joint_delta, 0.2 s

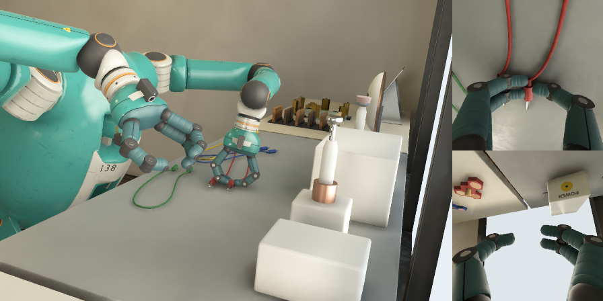R joints 79 117 -40 140 56 -67 -4, 510 -381 1003, 78 -25 -57, 30 95 1, 37, tips 0 -28 129, 12 27 130, -12 27 130. L joints 106 62 -72 118 99 -79 -89, 414 81 820, -13 -18 -98, 97 20 -16, 6, tips 0 14 127, 12 -7 129, -12 -10 130. Torso joints 362. Base. Camera 789 -924 1189, -35 90 -25, 92 38 8

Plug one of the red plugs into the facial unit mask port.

R500500500500501500499499t500500500i500500500m500500500 L500501500502503499500494t500478484i500519487m500521487
